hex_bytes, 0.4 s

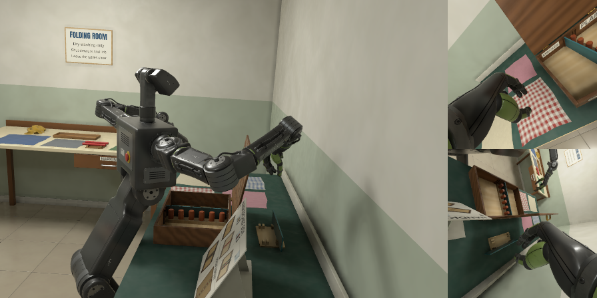R 218 398 1376, 31 92 22, -60 1 80, 18, tips 16 30 125, 24 63 125, 6 63 125, -10 40 66, -21 39 60. L -204 527 2026, 0 100 -1, -100 0 3, 30, tips 15 -25 125, 23 -69 126, 6 -70 126, -10 -41 66, -21 -39 60. Base. Camera 777, 1 23 97, 100 -6 0

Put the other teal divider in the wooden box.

6B793DC496C57DA40AD088008008008008008008008008008008008008008008007FC7FB802800800800AF3800800800800800800800800800800800800800800800800800800
